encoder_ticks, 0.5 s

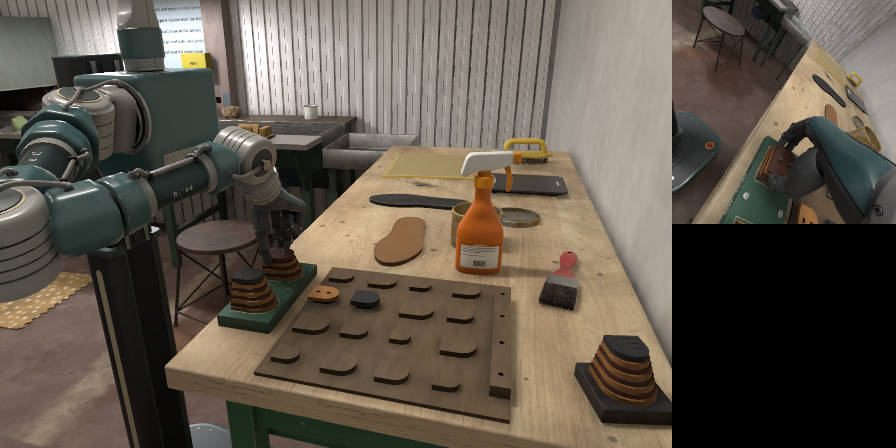R joints 71 55 -77 135 93 -61 -22, 317 -24 963, 1 -1 -100, -14 99 -1, 41, tips 15 19 124, 24 74 125, 6 74 125, -10 43 56, -22 42 51. Torso joints 695. Camera 781 -703 1314, -42 84 -35, 90 44 -3
2860,2669,1167,3587,3105,1352,1801,41,15,19,124,24,74,125,6,74,125,-10,43,56,-22,42,51,695

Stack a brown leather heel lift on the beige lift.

2861,2669,1167,3587,3105,1352,1801,48,15,15,125,24,78,125,6,79,125,-10,42,56,-21,41,51,695
